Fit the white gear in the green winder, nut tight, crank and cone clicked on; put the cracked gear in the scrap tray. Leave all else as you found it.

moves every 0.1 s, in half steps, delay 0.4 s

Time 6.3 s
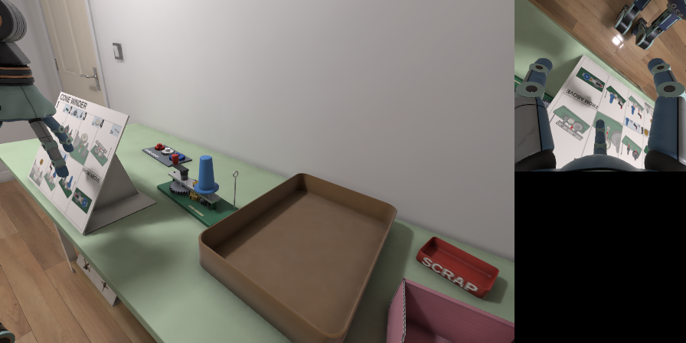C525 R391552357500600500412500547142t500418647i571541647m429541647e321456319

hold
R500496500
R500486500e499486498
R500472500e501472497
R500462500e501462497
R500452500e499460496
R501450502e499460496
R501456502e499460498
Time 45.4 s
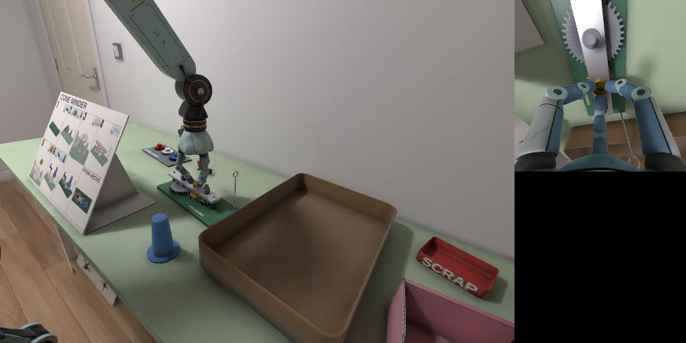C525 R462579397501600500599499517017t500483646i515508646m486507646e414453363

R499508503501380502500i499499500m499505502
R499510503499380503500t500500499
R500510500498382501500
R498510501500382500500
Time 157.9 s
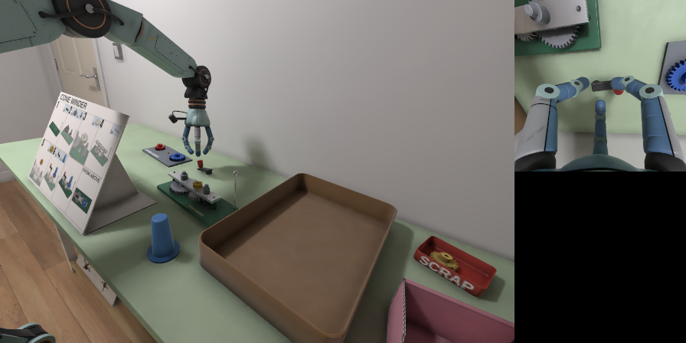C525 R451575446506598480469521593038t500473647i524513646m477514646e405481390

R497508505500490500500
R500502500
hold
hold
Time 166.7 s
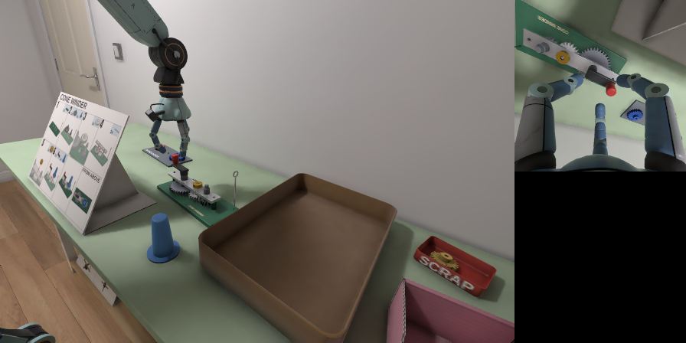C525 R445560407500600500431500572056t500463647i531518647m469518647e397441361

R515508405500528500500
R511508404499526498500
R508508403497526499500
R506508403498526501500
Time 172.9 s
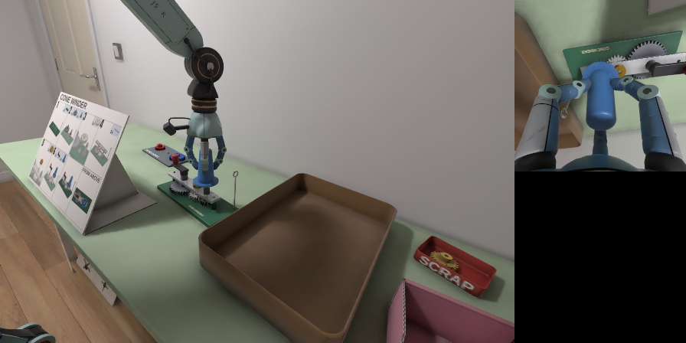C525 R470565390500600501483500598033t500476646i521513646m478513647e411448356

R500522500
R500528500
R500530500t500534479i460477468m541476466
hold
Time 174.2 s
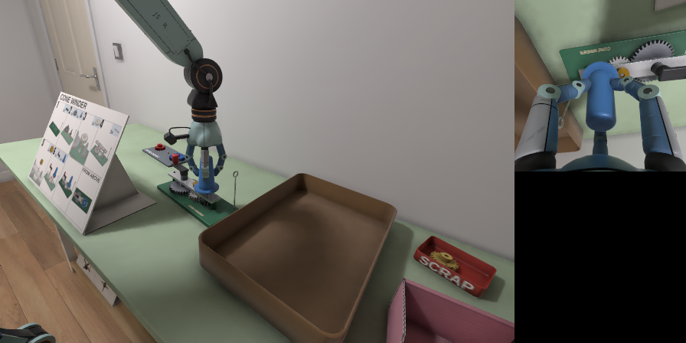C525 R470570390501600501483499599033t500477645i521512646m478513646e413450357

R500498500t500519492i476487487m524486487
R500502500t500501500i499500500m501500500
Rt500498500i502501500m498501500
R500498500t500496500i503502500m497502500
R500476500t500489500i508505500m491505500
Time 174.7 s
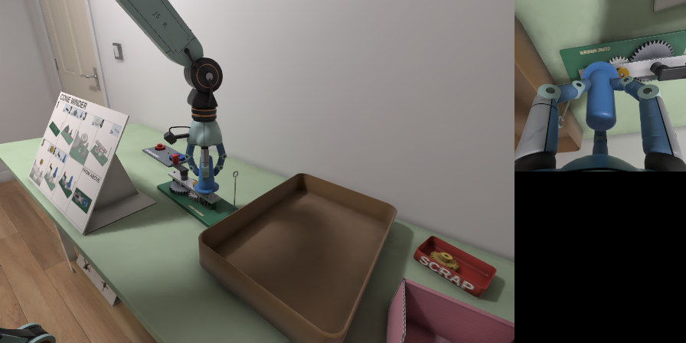C525 R470569390501600501483499598033t500476645i521512646m478513646e413450357

R500450500t500485500i512507500m489506499
R497422499t500490500i509505500m492504499
R495402497t500496500i504502500
R481400487m499500500
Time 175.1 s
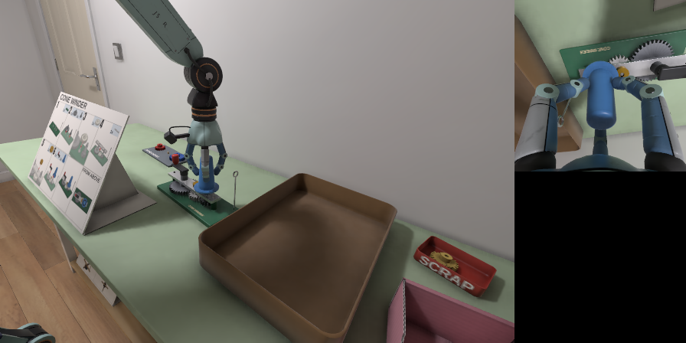C525 R470569390501600501483499598040t500473646i524514646m475515647e413450357

R465408478
R458434474
R460458475
R477482487
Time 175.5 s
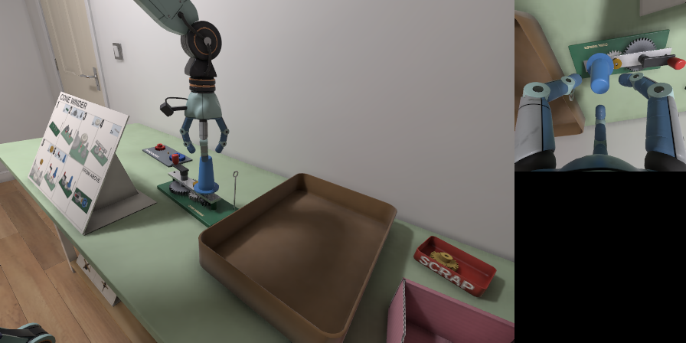C525 R469550389502600502483499598062t500461646i534520647m466520646e406442353

hold
hold
hold
hold
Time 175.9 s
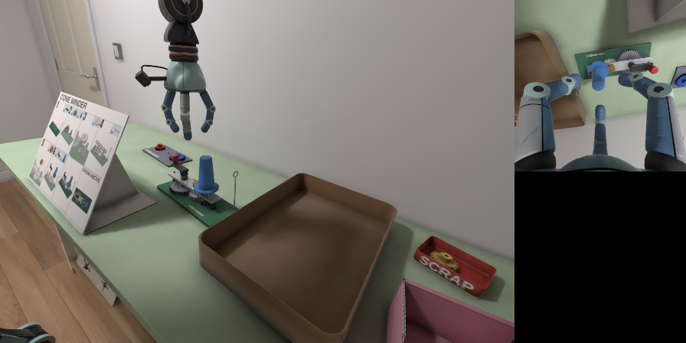C525 R461537384502600502483499598062t500461646i534519647m466520646e395433346

hold
hold
hold
hold
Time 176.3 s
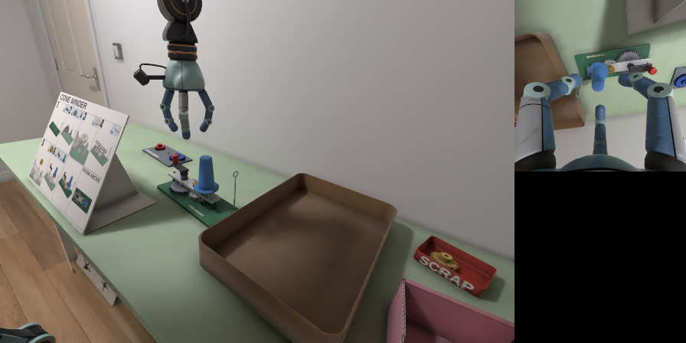C525 R461537384501600501483499598062t500461646i534519647m466520646e394432346

hold
hold
hold
hold
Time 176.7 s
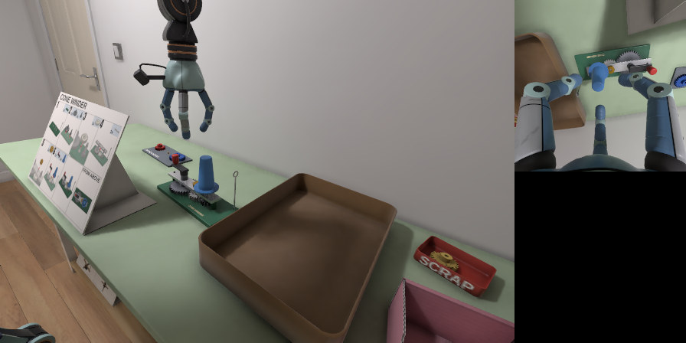C525 R461537384501600501483499598062t500461646i534519647m466520646e394432346

hold
hold
hold
hold
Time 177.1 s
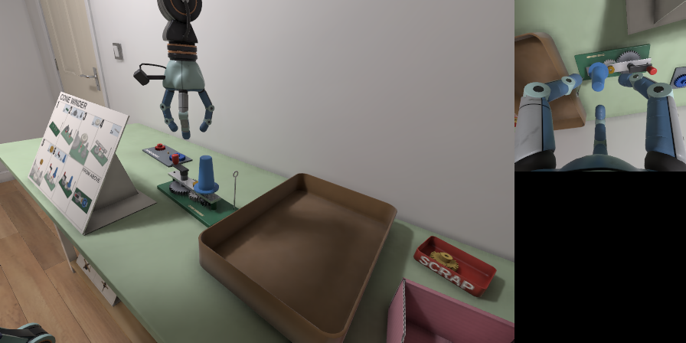C525 R461537384501600501483499598062t500461646i534519647m466520646e394432346

done
